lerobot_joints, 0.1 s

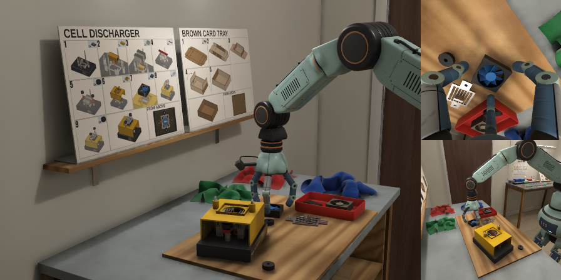R joints 20 46 73 4 53 54, 557 -205 40, -1 1 -100, 24 -97 -1, 88, tips 0 -52 147, 45 26 147, -45 26 146. Torso joints 262. Base. Camera -24 1043 495, 52 -83 -20, -85 -53 -1
{"j1.pos": 19.6, "j2.pos": 46.5, "j3.pos": 73.3, "j4.pos": 4.0, "j5.pos": 52.8, "j6.pos": 54.3, "grip.pos": 62, "thumb_x.pos": 0.0, "thumb_y.pos": -52.3, "thumb_z.pos": 146.9, "index_x.pos": 44.7, "index_y.pos": 25.7, "index_z.pos": 146.6, "middle_x.pos": -44.6, "middle_y.pos": 25.7, "middle_z.pos": 146.5, "t1.pos": 262.4, "forward.pos": 0.0, "left.pos": 0.0, "turn_left.pos": 0.0}

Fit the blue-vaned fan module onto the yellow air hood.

{"j1.pos": 19.6, "j2.pos": 46.8, "j3.pos": 73.4, "j4.pos": 4.1, "j5.pos": 52.1, "j6.pos": 54.2, "grip.pos": 55, "thumb_x.pos": 0.0, "thumb_y.pos": -47.4, "thumb_z.pos": 146.9, "index_x.pos": 40.7, "index_y.pos": 23.7, "index_z.pos": 146.6, "middle_x.pos": -40.7, "middle_y.pos": 23.7, "middle_z.pos": 146.5, "t1.pos": 262.4, "forward.pos": 0.0, "left.pos": 0.0, "turn_left.pos": 0.0}
